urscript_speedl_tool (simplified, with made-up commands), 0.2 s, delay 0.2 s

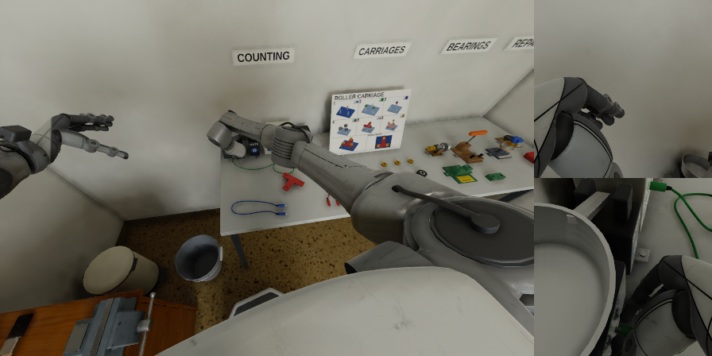R -171 641 677, -41 81 42, 90 42 7, 7, tips 17 34 121, 19 66 122, 7 48 69, -11 46 62. L -391 290 371, 51 63 59, 60 24 -77, 104, tips 9 10 133, 25 -112 135, 7 -113 135, -11 -113 131. Base. Camera 677, 0 78 63, 100 0 0

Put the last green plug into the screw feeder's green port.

right: speedl(in_tool([0.000, 0.000, 0.000, 0.00, 0.00, 0.00]), a=5)
right: rq_move(217)
right: set_thumb([-0.002, -0.006, 0.001])
right: set_index([0.000, 0.000, 0.000])
right: set_middle([0.000, -0.002, 0.005])
right: set_ring([0.000, -0.006, 0.013])
left: speedl(in_tool([0.000, 0.000, 0.000, 0.00, 0.00, 0.00]), a=5)
left: rq_move(0)
left: set_thumb([0.000, 0.000, 0.000])
left: set_index([0.000, 0.000, 0.000])
left: set_middle([0.000, 0.000, 0.000])
left: set_ring([0.000, 0.000, 0.000])
set_base([0.000, 0.000, 0.00])
